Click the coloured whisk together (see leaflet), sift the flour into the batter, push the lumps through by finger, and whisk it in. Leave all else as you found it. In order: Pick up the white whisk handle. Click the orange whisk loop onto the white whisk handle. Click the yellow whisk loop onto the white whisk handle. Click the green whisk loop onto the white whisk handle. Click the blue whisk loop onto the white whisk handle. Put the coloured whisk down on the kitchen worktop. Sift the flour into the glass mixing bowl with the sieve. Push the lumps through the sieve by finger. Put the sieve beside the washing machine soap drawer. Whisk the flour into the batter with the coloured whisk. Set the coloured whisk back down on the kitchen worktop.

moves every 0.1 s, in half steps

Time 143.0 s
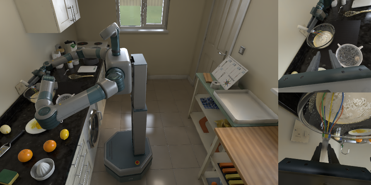C535 R256692542460534415590500457024e355653644 L315684511450571550583523551038e383644400

R483500368
R533498351
R596498386
R639492469
R647492561
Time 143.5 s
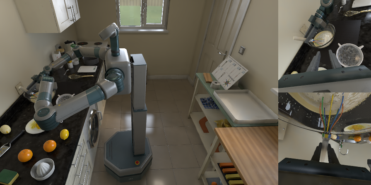C535 R269692521459535416590500456024e350646638 L314685510450570550583522551038e383644400

R585494630e577506618
R495498658e564548583
R412500616e514562508
R363500541e463556431
R365500455
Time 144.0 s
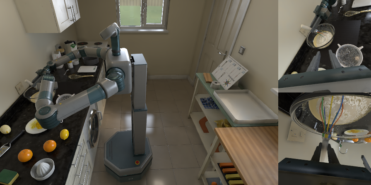C535 R261692543461534414591499459024e358652650 L314684512450571550583522551038e383645400

R417500380
R491496348
R573492378
R629492431
R640494519
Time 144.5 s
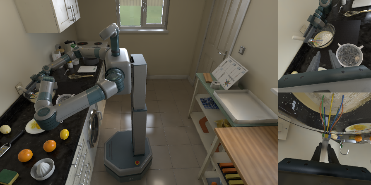C535 R267692520459534415590500457024e350648637 L315684511450570550583522551038e383644400

R618496599
R537498645
R445498645
R380498577
R352500491
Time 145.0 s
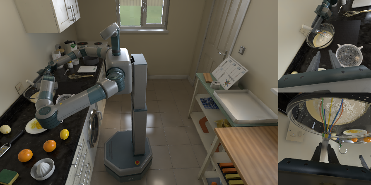C535 R263692544461534414591499459024e360651652 L315684512450571550583522551038e383645400

R392500402
R467496347
R553492359
R618490419
R646492493
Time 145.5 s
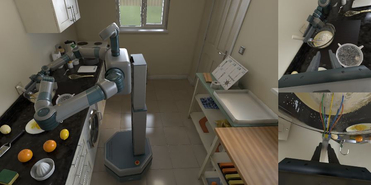C535 R265692520459535415590500457024e350649636 L315684511450570550583522551038e383644400

R622494577
R569498635
R477498641e555554567
R400498608e508564496
R360500521
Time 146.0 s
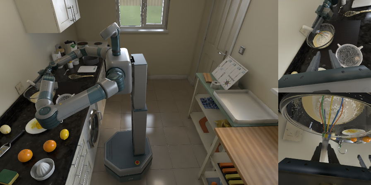C535 R266692544461535415591500458024e360650653 L315684511450571550583523551038e383644400

R364500431
R439498361
R529494339
R612492398
R658490479
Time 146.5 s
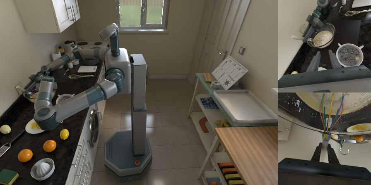C535 R264692520460535415590500457024e349650635 L314684510450571550583522551038e383644400

R634494573
R571496641
R481498644
R406500604
R367500531
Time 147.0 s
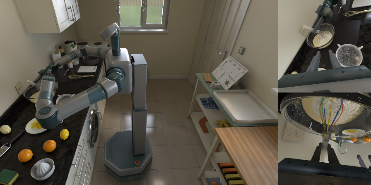C535 R267692544461534415591500458024e361650653 L315684512450571550583522551038e383645400

R373500439
R421496372
R511492350
R589492376
R645492461
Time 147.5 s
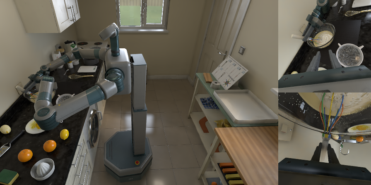C535 R262692520460535415590500457024e349650635 L314685511450571550583522551038e383644400

R651494551
R587496628e577506618
R503498654e568546587
R418498614e518562512
R369500551
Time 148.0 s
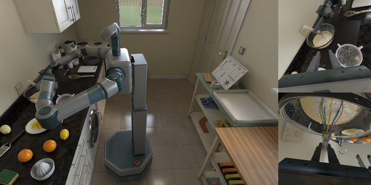C535 R268692544461534415591500458024e361650654 L315684512450571550583523551038e383645400

R378500501
R424498488
hold
hold
hold
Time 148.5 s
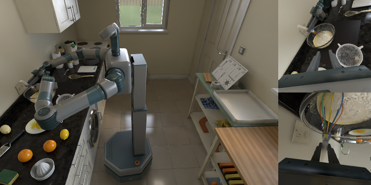C535 R255692543460535415591500458024e355654643 L315684511450571550583522551038e383644400

hold
hold
hold
R500498496
R500498496
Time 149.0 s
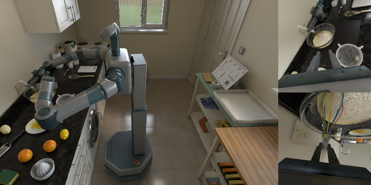C535 R254692543460535415591500458024e354654643 L314684511450571550583522551038e383644400

hold
hold
hold
R499498434
R503498374
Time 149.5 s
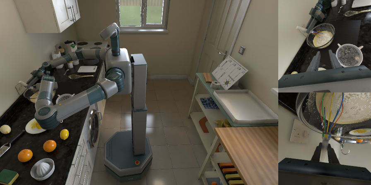C535 R254692540460535415591500458024e353654641 L315684511450571550583522551038e383644400

R549496357
R602494396
R632494485
R626492569
R557494625
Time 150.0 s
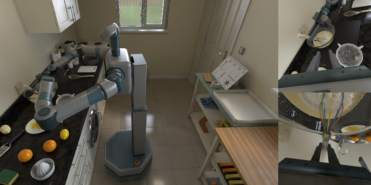C535 R274692528459535416590500457024e354646645 L315684511450570550583522551038e383644400

R475498635
R402500580
R366502509
R398500422
R457496369
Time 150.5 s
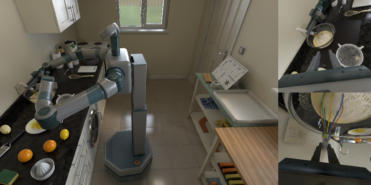C535 R255693534462535414591499459024e353654641 L314685511450571550583522551038e383645400

R541492377
R608490420
R630492501
R614494580
R545498623
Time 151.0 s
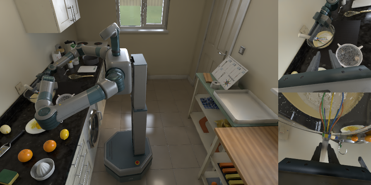C535 R274692529459535416590500457024e355645646 L315684511450570550583522551038e383644400

R461498629e539550545
R398500572e489558470
R366500495e446548401
R404500412
R473496363
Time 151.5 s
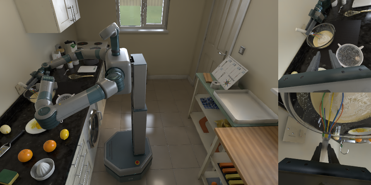C535 R254693533462534414591499459024e353654640 L314685511450571550583522551038e383644400

R557494381
R623490437
R632492521
R600494598
R523498628
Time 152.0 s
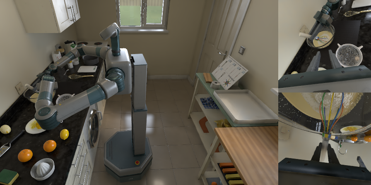C535 R275692531459535415590500457024e356646647 L315684511450570550583522551038e383644400

R437500617
R383500553
R371500465
R424498394
R503494360
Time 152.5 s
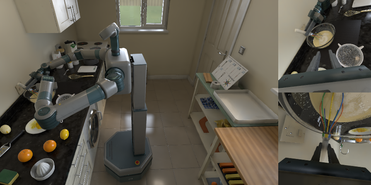C535 R254693531462535414591499459024e352654638 L314685511450571550583522551038e383644400

R582492394
R635492465
R627492551
R575494618
R493498628
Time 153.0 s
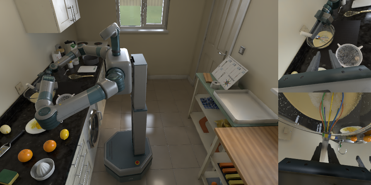C535 R274692531459534415590500457024e357646649 L315684511450570550583522551038e383644400

R414500594e508558496
R378500523
R387500436
R445498381
R531494365
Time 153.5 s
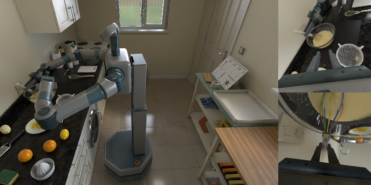C535 R254693532462534414591499459024e351654637 L314685511450571550583522551038e383644400

R600492412
R638492493
R616494574
R549496627
R471498623
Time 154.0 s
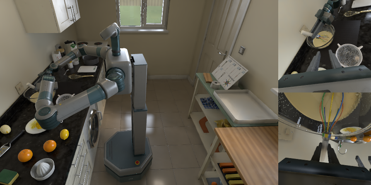C535 R274692536460535415590500457024e358647650 L315684511450571550583523551038e383644400

R402498574
R380498521
R414498494
R460496493
hold
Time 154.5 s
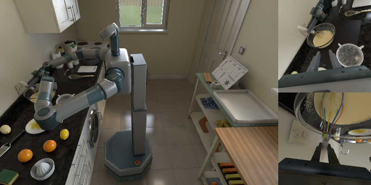C535 R255693541461535415591499458024e354654643 L314685511450571550583522551038e383644400

hold
hold
R502498498
R502498494
R499498452
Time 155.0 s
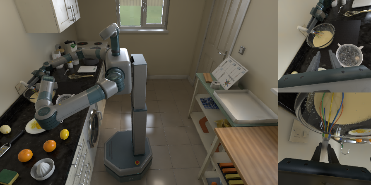C535 R256692541460534415591500458024e354654643 L314684511450571550583522551038e383644400

R500496394
R537496375
R592496402
R620496479
R611494568
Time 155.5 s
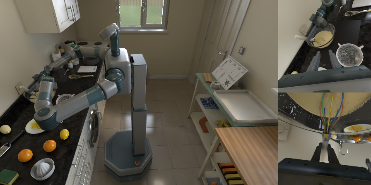C535 R267692522459535415590500457024e352648640 L314685510450571550583522551038e383644400

R549494619
R461496623e533548537
R397500562e485556462
R377502473e442544395
R426502402
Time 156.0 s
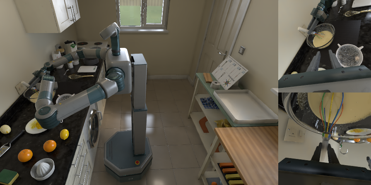C535 R257692536462534414591499459024e355654644 L314685511450571550583522551038e383644400

R511496370
R588492414
R634490493
R604492576
R531496627
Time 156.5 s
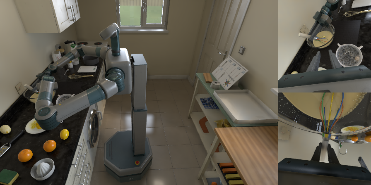C535 R273692530459534415590500457024e355646646 L315684511450570550583523551038e383644400

R448498609
R387502546
R387500462
R440498391
R517494376
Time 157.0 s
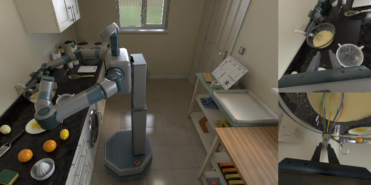C535 R256693529461535414591499459024e352654638 L314685511450571550583522551038e383644400

R596492418
R626492495
R602494582
R533496621
R442498607
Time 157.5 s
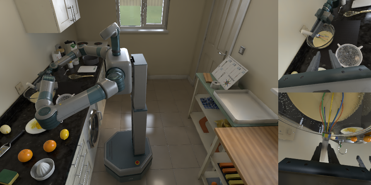C535 R272692537460535415590500457024e358647650 L315684511450571550583523551038e383644400

R389500544
R387500452e440538391
R442500391
R531496375
R600492424
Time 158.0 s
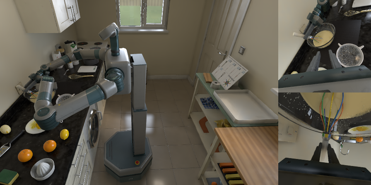C535 R260693524460535415591500458024e351653636 L314685510450571550583522551038e383644400

R628490513
R596492588
R513496626
R432498599
R381502525
